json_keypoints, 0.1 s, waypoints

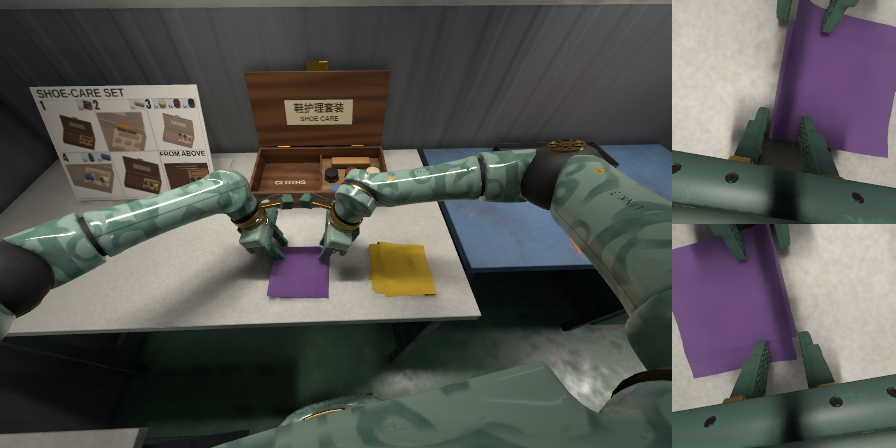R 474 -55 825, 8 35 -93, 97 -24 -1, 32. L 499 49 824, -8 -31 -95, -97 24 0, 32. Base. Head -12 52. Camera 147 -15 1348, 60 -13 -79, -21 -98 0
{"right": {"points": [464.6, -96.6, 937.0, 448.8, -48.7, 825.0, 499.2, -61.2, 824.6]}, "left": {"points": [508.1, 86.6, 937.5, 473.4, 55.3, 823.8, 524.2, 42.7, 823.9]}, "base": [0.0, 0.0, 0.000], "head": [-0.210, 0.909]}

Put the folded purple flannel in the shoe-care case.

{"right": {"points": [463.8, -96.3, 928.1, 447.8, -48.6, 816.2, 498.3, -60.7, 815.8]}, "left": {"points": [506.8, 86.8, 928.2, 472.7, 55.2, 814.6, 523.6, 43.0, 814.7]}, "head": [-0.194, 0.906]}
